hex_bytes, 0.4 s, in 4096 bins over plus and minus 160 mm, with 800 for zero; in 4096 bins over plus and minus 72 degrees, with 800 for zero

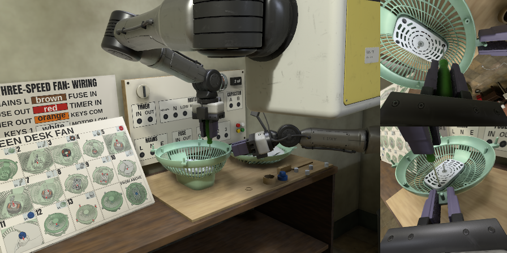R 137 298 1027, -95 26 19, 20 0 98, 16. L 49 238 1029, 0 100 0, 84 0 -54, 21. Base. Camera 431, -1 20 98, 100 6 0

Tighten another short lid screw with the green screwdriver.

800800800800800800E7E7F480A800806805D97D7C800800800
